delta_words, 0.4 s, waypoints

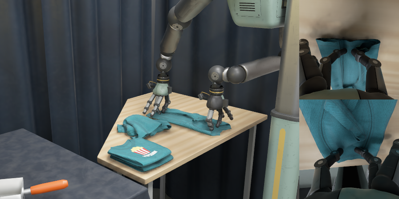R 294 582 1546, 2 100 3, 67 -3 74, 28, tips 0 -24 146, 23 102 129, 0 21 147, -23 102 129. L 64 585 1750, -3 100 -3, 68 5 73, 9, tips 0 14 144, 23 -98 133, 0 -13 146, -23 -95 135. Base. Camera 1353, 0 29 96, 100 -1 0

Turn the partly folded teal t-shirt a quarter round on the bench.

R left 2 up 19 ccw 1 open 9t500496500i500500500m500503500r500500500 L left 1 down 2 near 2 tipaway 0 open 27t500514502i500495496m500486501r500493494 B500500500
